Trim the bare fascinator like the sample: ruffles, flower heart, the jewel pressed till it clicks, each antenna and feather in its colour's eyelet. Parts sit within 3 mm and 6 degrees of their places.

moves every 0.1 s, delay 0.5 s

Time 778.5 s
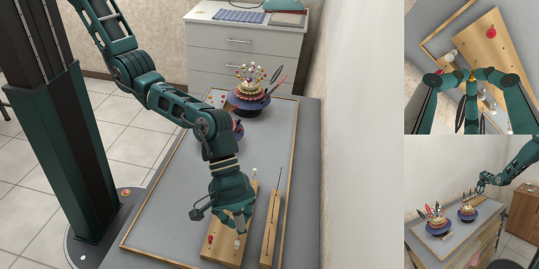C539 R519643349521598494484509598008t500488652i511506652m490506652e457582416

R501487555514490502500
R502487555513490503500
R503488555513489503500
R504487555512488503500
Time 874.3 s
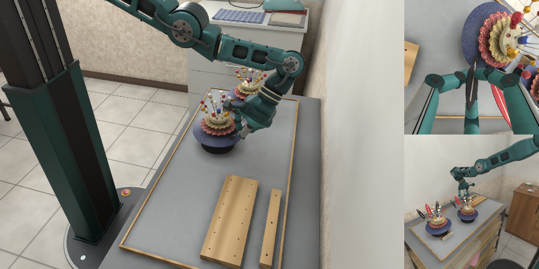C539 R528634422472588538542476587003t500491651i512507652m493504652e491561433

R501500499t500491501i506504500m491505501
R501501499500500499500
R501501498
R499500496500500499500
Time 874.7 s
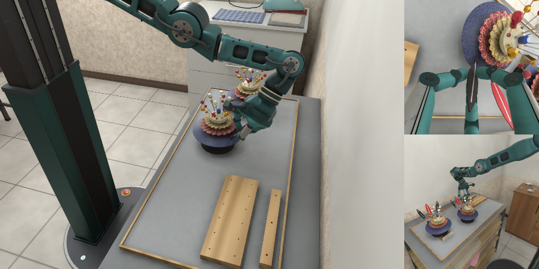C539 R528635422472588537542476587014t500485652i515509652m488507652e491561433

R496493490
R491488481t500496500i503502500m497502500
R486482470t500491500i508505500m492504500
R485479461t500486500i512507500m488507500
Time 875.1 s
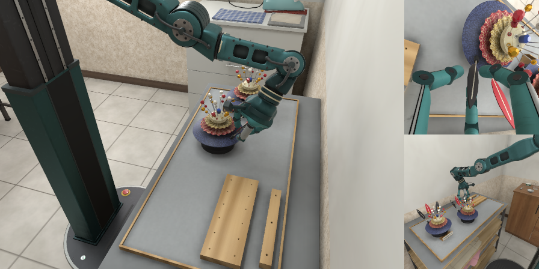C539 R529635422473589537542476587030t500477653i520511652m480512653e491560433

R486480455t500485500i514508500m486508500
R490483455
R493488463
R495493475
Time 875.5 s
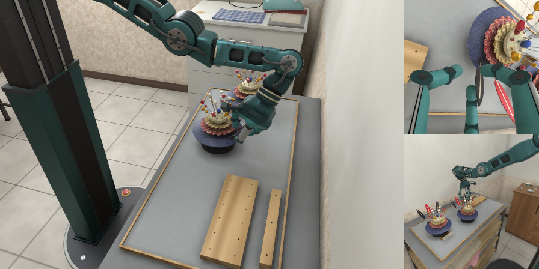C539 R526632417474589537542476587036t500474653i522513652m477513653e488565431

R497497488
hold
hold
hold
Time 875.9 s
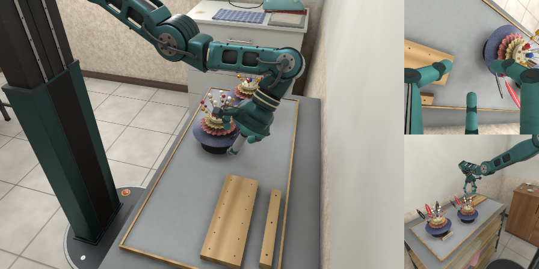C539 R521624399474589538542475587068t500458653i536521652m463521653e484565423

hold
hold
hold
hold
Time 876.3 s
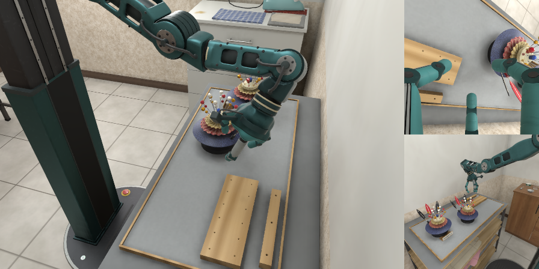C539 R520623394474589538542476587070t500457653i537522652m462522653e485561418

hold
hold
hold
hold
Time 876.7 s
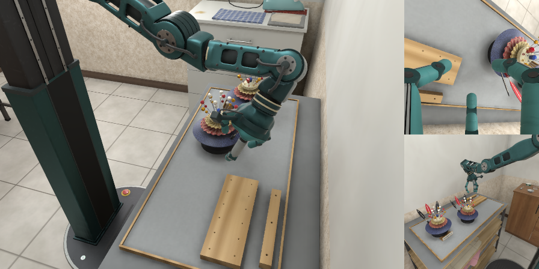C539 R520623394474589537542476587070t500457653i538522652m462522653e485561419

hold
hold
hold
hold
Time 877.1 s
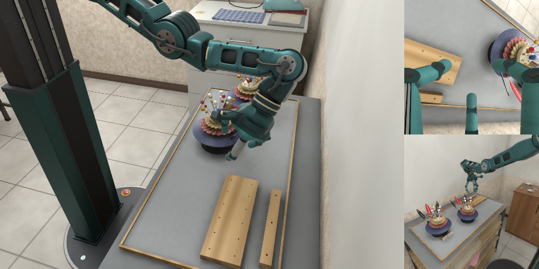C539 R520623394474589537542476587070t500457653i538522652m462522653e485561419

hold
hold
hold
hold
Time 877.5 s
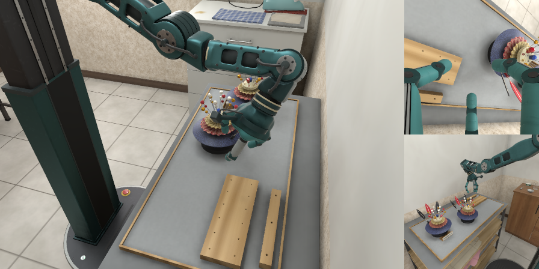C539 R520623394474589537542476587070t500457653i538522652m462522653e485561419

hold
hold
hold
hold
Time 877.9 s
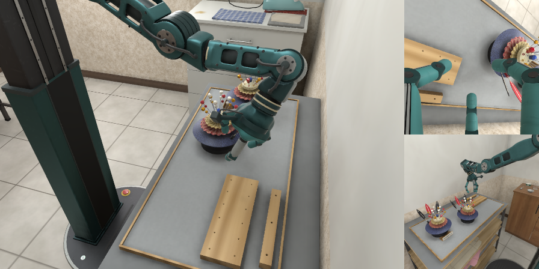C539 R520623394474589537542476587070t500457653i538522652m462522653e485561419

hold
